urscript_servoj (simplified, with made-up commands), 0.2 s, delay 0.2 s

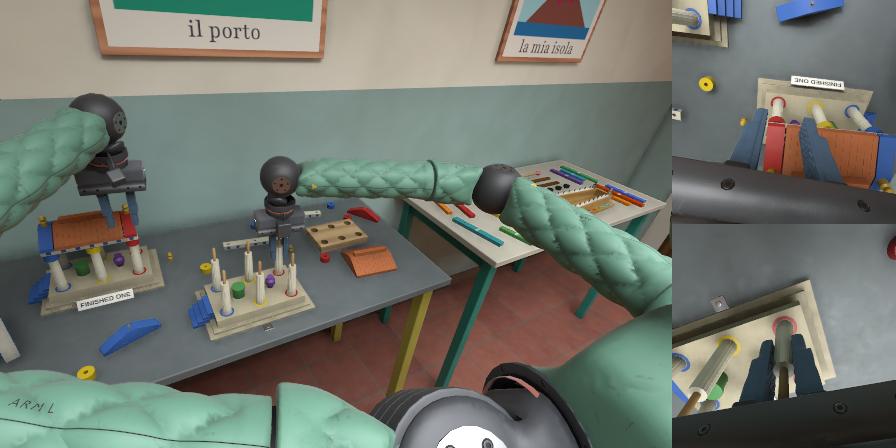R joints 90 -4 -89 83 -91 90 -103, 678 339 92, 0 1 -100, 17 -98 -1, 16. L joints 124 81 -113 100 96 -98 28, 665 660 211, 0 0 -100, -17 98 0, 32. Torso joints 470. Camera -58 411 651, 82 -23 -53, -21 -97 9
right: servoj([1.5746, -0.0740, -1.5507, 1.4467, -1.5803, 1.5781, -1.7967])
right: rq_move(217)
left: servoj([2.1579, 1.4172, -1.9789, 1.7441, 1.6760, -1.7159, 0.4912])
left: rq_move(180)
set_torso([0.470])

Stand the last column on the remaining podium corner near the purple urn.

right: servoj([1.5718, -0.0706, -1.5472, 1.4470, -1.5778, 1.5747, -1.7997])
right: rq_move(160)
